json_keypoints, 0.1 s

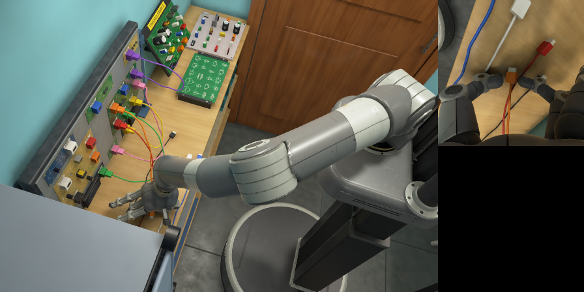R 581 219 812, 23 9 -97, 82 52 24, 26, tips 0 -26 158, 30 125 157, 0 23 161, -30 122 160. Base. Camera 342 651 1946, 8 -56 -83, -95 -31 11
{"arm": {"points": [554.4, 208.2, 928.9, 562.7, 206.8, 807.0, 600.2, 230.4, 817.9], "thumb": [0.0, -25.9, 158.2], "index": [30.3, 124.8, 156.9], "middle": [0.0, 23.1, 160.5], "ring": [-30.3, 121.6, 159.8]}, "base": [0.0, 0.0, 0.000]}

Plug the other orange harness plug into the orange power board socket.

{"arm": {"points": [554.9, 208.8, 927.2, 567.6, 210.3, 806.4, 598.0, 229.4, 815.6], "thumb": [0.0, -21.7, 158.0], "middle": [0.0, 17.1, 160.5], "ring": [-30.3, 125.1, 156.5]}, "base": [0.2, 0.0, 0.000]}
